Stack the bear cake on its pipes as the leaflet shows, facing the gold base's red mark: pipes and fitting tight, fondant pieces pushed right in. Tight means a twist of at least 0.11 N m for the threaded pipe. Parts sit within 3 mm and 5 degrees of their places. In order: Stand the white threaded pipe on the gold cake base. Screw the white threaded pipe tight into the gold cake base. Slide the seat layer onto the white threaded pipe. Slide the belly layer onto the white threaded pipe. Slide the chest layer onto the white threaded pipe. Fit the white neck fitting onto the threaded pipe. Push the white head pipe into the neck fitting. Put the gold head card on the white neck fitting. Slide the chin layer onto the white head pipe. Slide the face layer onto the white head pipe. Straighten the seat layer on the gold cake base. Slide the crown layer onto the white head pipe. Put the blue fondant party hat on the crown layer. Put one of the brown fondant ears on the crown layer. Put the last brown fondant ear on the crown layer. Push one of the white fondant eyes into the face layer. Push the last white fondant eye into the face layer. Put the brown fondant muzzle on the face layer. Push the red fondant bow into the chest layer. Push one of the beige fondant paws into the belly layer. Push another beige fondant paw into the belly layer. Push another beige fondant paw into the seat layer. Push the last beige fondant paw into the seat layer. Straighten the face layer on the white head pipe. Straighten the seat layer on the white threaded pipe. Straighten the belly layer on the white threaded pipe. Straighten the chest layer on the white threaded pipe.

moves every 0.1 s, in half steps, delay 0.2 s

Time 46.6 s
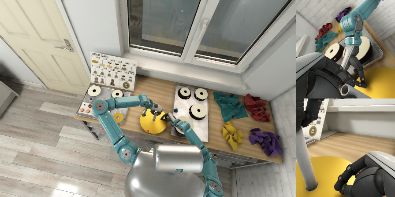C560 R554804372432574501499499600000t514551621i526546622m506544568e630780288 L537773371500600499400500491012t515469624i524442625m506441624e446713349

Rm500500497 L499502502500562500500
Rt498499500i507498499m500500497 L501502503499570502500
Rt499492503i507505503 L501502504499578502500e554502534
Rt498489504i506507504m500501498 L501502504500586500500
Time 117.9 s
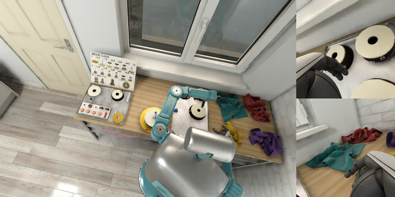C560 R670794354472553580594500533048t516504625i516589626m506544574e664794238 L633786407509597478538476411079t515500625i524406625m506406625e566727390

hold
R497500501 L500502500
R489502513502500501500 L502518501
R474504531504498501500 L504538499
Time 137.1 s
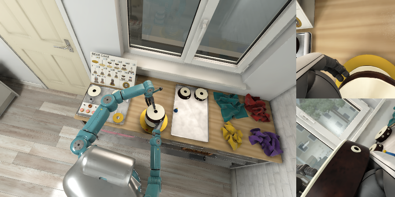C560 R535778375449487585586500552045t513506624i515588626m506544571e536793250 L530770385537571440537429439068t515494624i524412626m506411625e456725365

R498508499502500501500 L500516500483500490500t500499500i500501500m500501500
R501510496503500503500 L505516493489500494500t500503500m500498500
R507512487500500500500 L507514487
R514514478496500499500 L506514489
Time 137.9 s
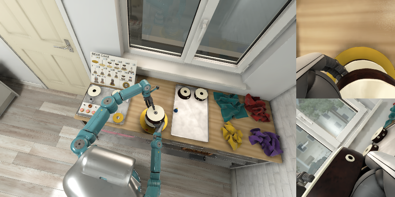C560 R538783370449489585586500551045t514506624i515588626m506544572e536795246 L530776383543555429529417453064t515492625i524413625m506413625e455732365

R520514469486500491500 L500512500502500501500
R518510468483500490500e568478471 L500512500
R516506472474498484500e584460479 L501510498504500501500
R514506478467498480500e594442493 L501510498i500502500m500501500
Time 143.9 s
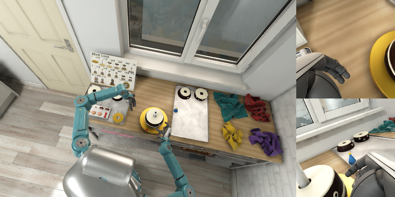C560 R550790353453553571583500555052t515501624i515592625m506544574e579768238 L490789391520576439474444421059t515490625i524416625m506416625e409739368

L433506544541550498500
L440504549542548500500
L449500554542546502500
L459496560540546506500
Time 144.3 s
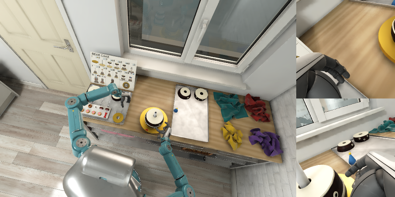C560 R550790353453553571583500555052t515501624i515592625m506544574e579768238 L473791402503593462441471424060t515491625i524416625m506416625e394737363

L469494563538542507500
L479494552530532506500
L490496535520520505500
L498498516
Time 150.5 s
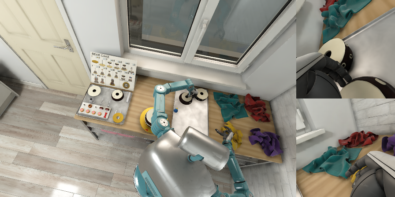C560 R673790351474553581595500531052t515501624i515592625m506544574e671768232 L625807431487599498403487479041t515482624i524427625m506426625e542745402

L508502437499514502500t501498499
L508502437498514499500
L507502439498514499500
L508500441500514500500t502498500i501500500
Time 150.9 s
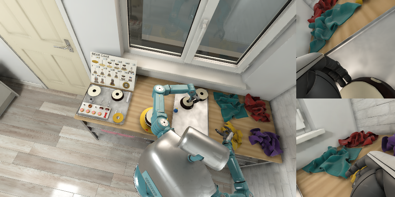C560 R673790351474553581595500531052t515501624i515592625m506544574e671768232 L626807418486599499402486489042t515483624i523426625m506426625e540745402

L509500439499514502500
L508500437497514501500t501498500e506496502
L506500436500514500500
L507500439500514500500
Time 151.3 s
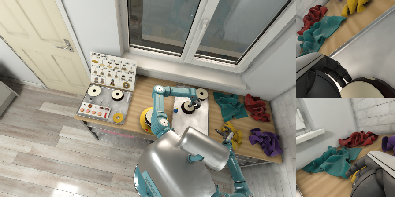C560 R673790351474553581595500531052t515501624i515592625m506544574e671768232 L628807404486599500401486500043t515484624i524426625m506426625e540746402

L508500437500516500500
L507502439500514500500t501498500m500500501
L504502446498512499500t500499500m500500501
L502500458498510499500t500501500i500499500m500499500
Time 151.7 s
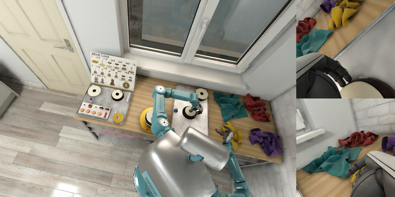C560 R673790351474553581595500531052t515501624i515592625m506544574e671769232 L629807391487599502401486511043t515484624i524426625m506426625e541746402

L502500475t500501500i500498500m500499499
L501500490499502497500t501502500i500497500m500498499
L499500497499500496500t501502500i500497500m500497500
Lt501506500i500493500m500493500
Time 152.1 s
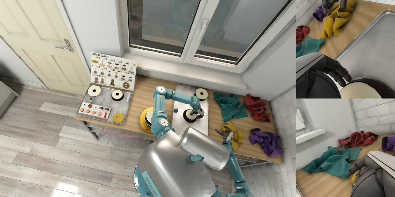C560 R673790351474553581595500531052t515501624i515592625m506544574e671769232 L630807384487599502402487516047t514486624i524425625m506424625e543747402

Lt500506500i500493500m500493500
Lt500504500i500494500
Lt500501500
Lm500499500
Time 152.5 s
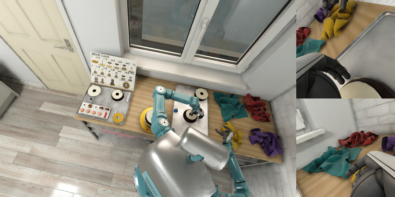C560 R673790351474553581595500531052t515501624i515592625m506544574e671769232 L630807383489599502402489516059t515491624i524418625m506417625e542748402

Lt500499500
hold
hold
L499500502
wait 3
R492502499500498500500t500505500i500496500 L498490499
R483504500 L498476499t500502500i500498500m500497500
R470506500500494500500i500496500 L499452502497496501500i500497500
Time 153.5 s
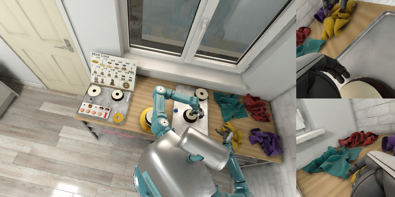C560 R672790351473553581595500531051t515502624i515591626m506544574e671769232 L630806384489599502402489516060t515491624i524416625m506416625e541747402

R458508498500492500500t500504500i500497500 L499428504494486504500t500502500
R450510497500490500500t501509500i501492500m500500498 L495406507491470514500
R446510498500490500500t500502500i500498500m500499500 L492396510486456521500e519452507
R446510498498490499500t500498500i500501500m500500501 L491406514486446522500
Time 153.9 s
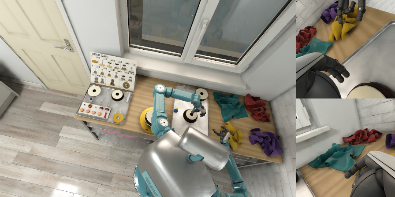C560 R665791351470553579594500535043t515507624i515587625m506544574e670770232 L629795384486599499401487509064t515492624i524413625m506413625e541744403

R448510498498490499500m500500501 L488422515488442521500
R447512500500490500500i500502500e496510505 L486440514488440521500
R448510498500490500500 L486452514491436520500
R448508498500490500500 L486464514493434519500
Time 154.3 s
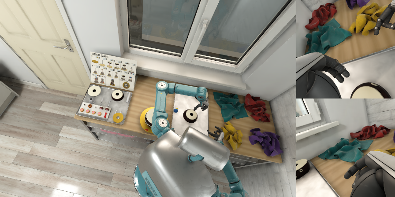C560 R654793350464554577591500542043t515508624i515586626m506544574e667773233 L626776386475595481408471473065t515493624i524413625m506413625e545735404

R445510499500490500500 L486472514496432516500
R447510500500490500500 L485486514499430515500e509482499
R448510498498490499500 L485496514502432513500e509486499
R448510498498490499500 L483508511504434512500e509494499
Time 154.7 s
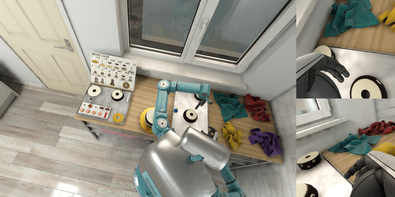C560 R642796350459554574587500549043t515507624i515587626m506544574e665776234 L623768389477591464437458435065t515493624i524413625m506413625e548731404

R449512499500490500500 L483518511505432510500e504502499
R454510498500490500500 L483526511508432507500e500506500
R460508499500492500500 L484538509511432506500e504502499
R473504499 L482550508513432505500e504500499
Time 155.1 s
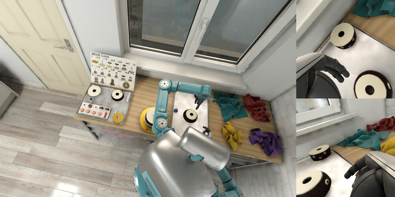C560 R629798349453554570583500556043t515507624i515587626m506544574e662779236 L620771391492591459486458410065t515493624i524413625m506413625e549730404

R485502499500498500500 L483560507516432504500e507510498
R494502500 L483578507518432502500
L485590505518436502500
L488578504516450502500
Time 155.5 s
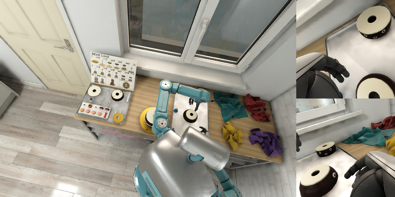C560 R625799349452554569582500557043t515507624i515587626m506544574e661780237 L617782393506594467528467410065t515493624i524413625m506413625e550731404

L492554504511468500500
L497526503504484499500
L500508500
hold
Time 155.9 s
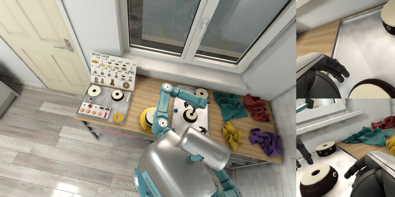C560 R625799349452554569582500557043t515507624i515587626m506544574e661780237 L615797395514597480556475421065t515493624i524413625m506413625e553739402

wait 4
R498500499
hold
hold
hold
R510492512500494500500 L500490500
R522484527500490500500 L500480500
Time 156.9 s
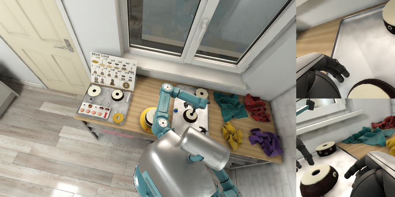C560 R625799349452554569582500557043t515507624i515587626m506544574e661781237 L615797395514597480556475421065t515493624i524413625m506413625e553739402

R537474545500484500500e541446534 L500468500e501472504
R544468554500478500500 L499458502e501460504
R541468546500482500500 L499462502e501464503
R528476534500488500500 L500474500e499476502
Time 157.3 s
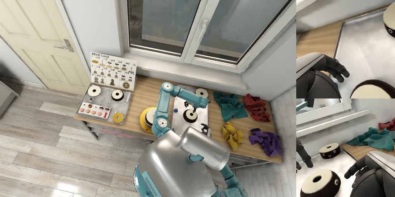C560 R630795356446554564576500565043t515507624i515587626m506544574e666775241 L615792394514597480556475421065t515493624i524413625m506413625e553736403

R515488518500494500500 L500486500
L500496500
hold
hold
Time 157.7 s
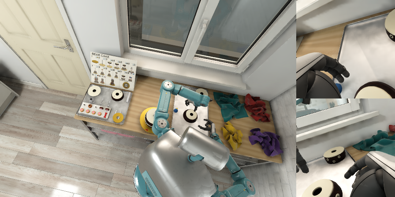C560 R635791362441554559571500571043t515507624i515587626m506544574e671764247 L615787395514597480556475421065t515493624i524413625m506413625e553731403

B500498503
B502492510
B506483521
R503500499 B509474533
B512467543
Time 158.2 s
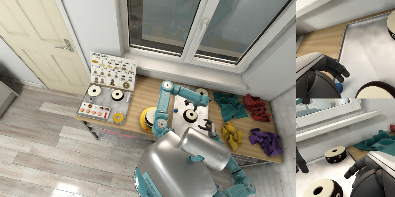C560 R635791362440554558569500572043t515507624i515587626m506544574e673764248 L614787394515597480558475422065t515493624i524413625m506413625e553731402

B515460552
L500500500 B518454560
B520449566
B522445571
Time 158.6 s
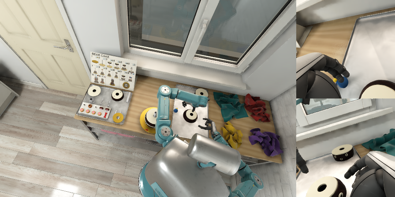C560 R635791363432554549558500581043t515507624i515587626m506544574e687764255 L609787392517597482568475431065t515493624i524413625m506413625e548731392

B523443574
B523443575
B523443575
B523444573
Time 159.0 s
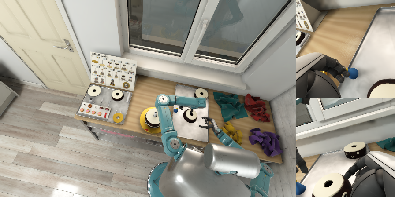C560 R635791364423554532539500592043t515507624i515587626m506544574e709764270 L604787387521597487582475448065t515493624i524413625m506413625e543731374

B521447569
B519451564
B517456558
B515463549
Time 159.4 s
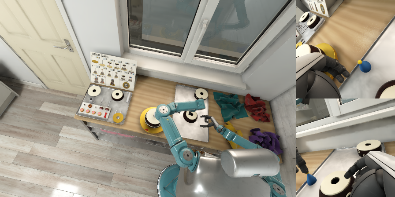C560 R634791366417554512515500599043t515507624i515587626m506544574e731764296 L598787380523597492592475470065t515493624i524413625m506413625e544731350

B511470540
B508477530
B505485519
hold
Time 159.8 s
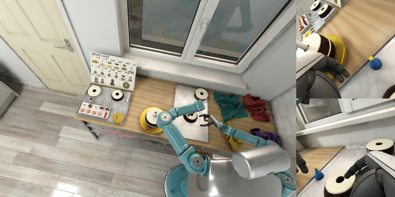C560 R633791367416554502503500600043t515507624i515587626m506544574e738764307 L596787377524597495595475481065t515493624i524413625m506413625e545731341

hold
hold
hold
hold
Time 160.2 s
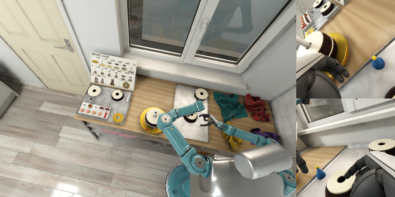C560 R633791367416554500500500600043t515507624i515587626m506544574e740764311 L596787376524597495595475483065t515493624i524413625m506413625e546731338

hold
hold
R502506518 L512508508500496500500
R504514542500498500500 L527520518500490500500
R507524570 L549534535500482500500
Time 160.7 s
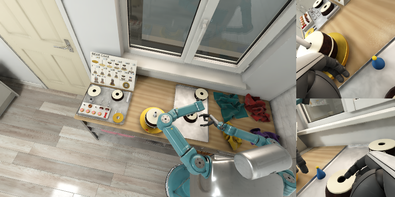C560 R633791367416554500500500600043t515507624i515587626m506544574e740764311 L596787376524597495596475483065t515493624i524413625m506413625e546731338

R510532586500498500500 L565542544500476500500
R512526574 L558538540500480500500
R511516553 L541526527502488501500
R506508525 L521512514502494501500
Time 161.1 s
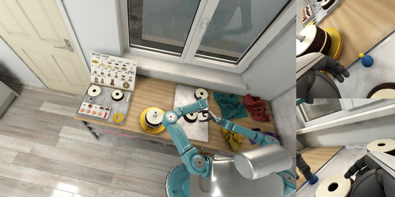C560 R634796380416554499499500600043t515507624i515587626m506544574e735759316 L605794382524597498597476495065t515493624i524413625m506413625e558734344

hold
hold
hold
hold
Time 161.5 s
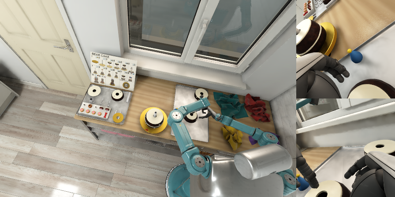C560 R636798387416554499499500600043t515507624i515587626m506544574e732755319 L611797386524597500597476501065t515493624i524413625m506413625e565737347

Re498516493
Re497534484
Re496542482
R500502500e493546478
Re488550474
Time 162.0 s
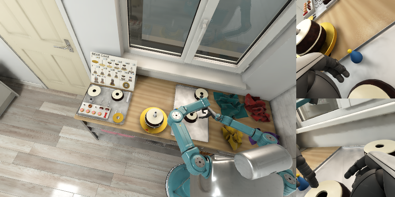C560 R636798387416554499499500600043t515507624i515587626m506544574e731759317 L611797386524597500597476501065t515493624i524413625m506413625e565736347

R498500499e480552472
Re475554470
Re469554468
Re463552468
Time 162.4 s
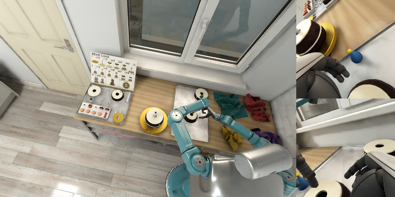C560 R636798387416554499499500600043t515507624i515587626m506544574e729769312 L611797386524597500597476501065t515493624i524413625m506413625e565737347

Re456548467
R499500497e450544467
Re462532476
R500502500
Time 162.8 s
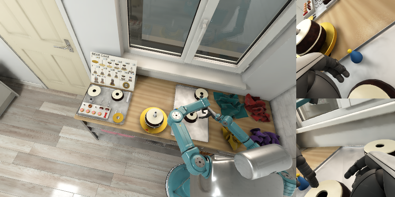C560 R636798387416554499499500600043t515507624i515587626m506544574e721780306 L611797386524597500597476501065t515493624i524413625m506413625e565737347

R499500502500498500500
R500500500
hold
hold
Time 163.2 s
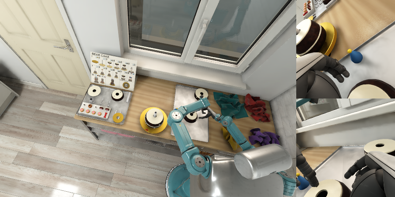C560 R636798387416554499498500600043t515507624i515587626m506544574e717784303 L611797386524597500597476501065t515493624i524413625m506413625e565737347

L500508500
L500518500
L500528500500502500500
R500498500500502500500 L500534500
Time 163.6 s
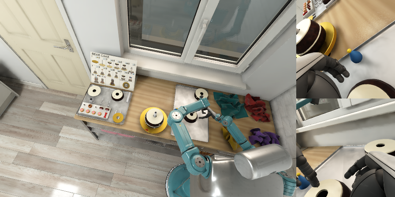C560 R636798387416554499498500600043t515507624i515587626m506544574e717784303 L611798386524597500597476501065t515493624i524413625m506413625e565737347

R501498498 L503538499
L502536501t500496500i500504500m500503500
L500526500501500498500t500491500i500509500m500508500
R501500498 L498514499499500496500t500487500i500513500m500512500e494500498
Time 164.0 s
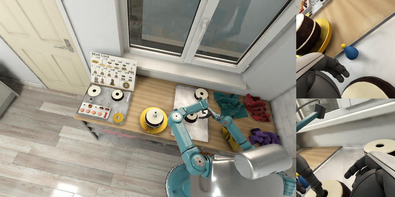C560 R636798387416554499499500600043t515507624i515587626m506544574e717784303 L611805386524597500597476500065t515493624i524413625m506413625e566740346

L498506499500500494500t500488500i500512500m500512500
L498502499500500494500t500502500i500512500m500512500
R500500500 L498502499501500492500t500498500i499500500m500500499
R500500500500502500500 L497502501501500492500t501491499i499499500m500500499
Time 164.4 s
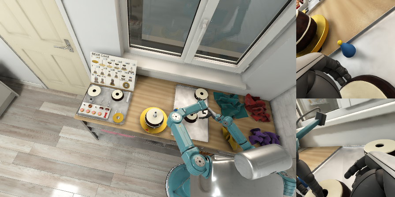C560 R636798387416554499499500600043t515507624i515587626m506544574e717784302 L611808386527596500596473500047t515485625i524424625m506423626e565741346

L498500499500500494500t501483498i499499499m500500499
L498500499499500496500i500503499
L497500501499500491500t501486498i500506499m500506499
L496500501500500487500
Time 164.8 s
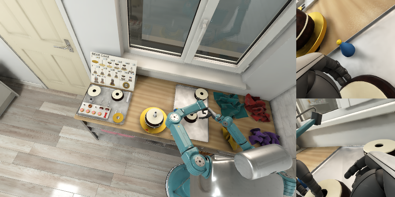C560 R636798387416554500500500600043t515507624i515587626m506544574e717784302 L611808386532595500595468500047t515484624i524423625m506422625e562742345

R500500500 L494498500500500481500m500507499
L491498501501500475500
L489498500499500472500
L489498500500500470500
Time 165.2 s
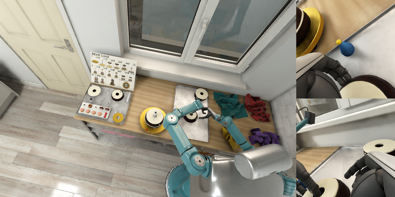C560 R636798386416554500500500600043t515507624i515587626m506544574e717785302 L610807386541591500591459500046t515484624i524424625m507423625e558742343

L492498499500500470500
L492498499499500472500
L492500499499500472500
L489500500499500472500
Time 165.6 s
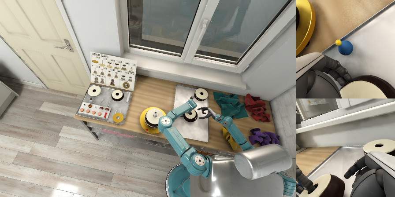C560 R636798386416554500500500600043t515507624i515587626m506544574e717785302 L609807386559581500581441500044t515483624i524425625m507423625e549743338

L489500500500500470500
L492502499501500473500
L494502500502500477500
L494500500500500483500
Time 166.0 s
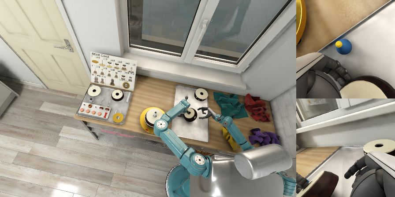C560 R636798386416554500500500600043t515507624i515587626m506544574e717785302 L607806386574567500567426500042t516482624i524425625m507424625e542744333

L496500501500500489500t500489498i499506499m500508498
hold
hold
hold
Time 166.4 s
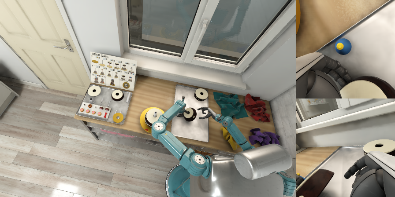C560 R636798387416554500500500600043t515507624i515587626m506544574e717785302 L606806386581559500559419500040t515481624i524426625m507425625e538745329

hold
R494498498499502497500
R489498494497506497500
R481502493497508497500
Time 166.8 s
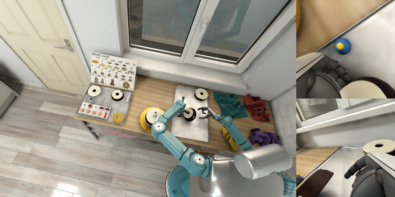C560 R636798387416555500500500600043t515507624i515587626m506544574e717785302 L606806386581559500559419500039t515480624i524427625m507426625e538745329

R471508492495510496500
R458522493 Lt500489499i500505500
R449534499498504499500e461502501
R446540502499502502500e473492510
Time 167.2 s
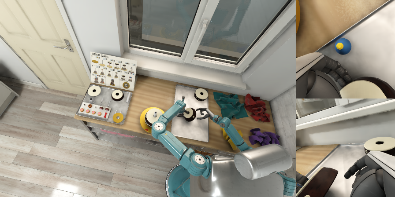C560 R631799385418557504506503600043t515507624i515587626m506544574e712786301 L606806386581559500559419500038t515480624i524428625m507426625e538745329

R451536501e481486517
R463526502501502503500e485488514
R476516502e488492509 L500498500
R485502501499500502500e495492509 L500496500
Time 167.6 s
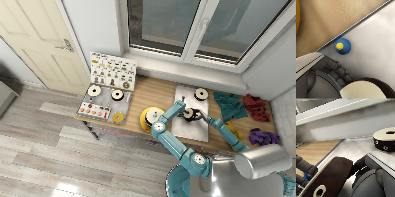C560 R620807385417556504507503600043t515507624i515587626m506544574e706785303 L606806386581559500559419500037t515479624i524428625m507427625e538745329

R491492501499500502500e501492509 L500492500t500493498i499503499m499504499
R497486501501500503500e507492509 L502488501500502500500t500498500i500501500m500501500
R500480500e510492508 L502484501498504499500t500502500i500499500m500499500
R498474499e511492510 L502476501498504499500t500504500i500498500m501498500
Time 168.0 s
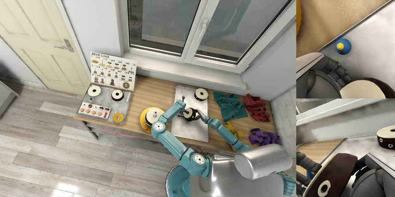C560 R617807386416555505508504600043t515507624i515587626m506544574e705783305 L606805386581559500559419500034t515477624i524429625m506427624e538745329

R498470499e510490512 L502472501498506499500t500504500i500497500m500497500e502484507
R500472500e510488512 L503472499496506499500t500504500i500497500m500497500
R500472500499500502500e510486512 L504472499496506501500t500506500i500494500m500494500
R498472499500500506500t502500500e511490510 L504470501498506506500t500508500i500491500m500491500
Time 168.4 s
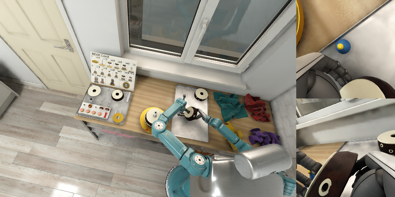C560 R617801385416554505508503600044t514507624i515587625m506544574e707781307 L606799386581559496559419499042t515481624i524425625m507424625e538742330

R497472501502498513500e513494507 L504468501499504510500i499492500m500491500
R497476501503498520500e511502498 L504466499500502517500t501505500i499494500
R498478499503498527500e509506493 L504462499502500524500t501504500
R498478499504500531500e510508491 L505460498504500529500m500501500
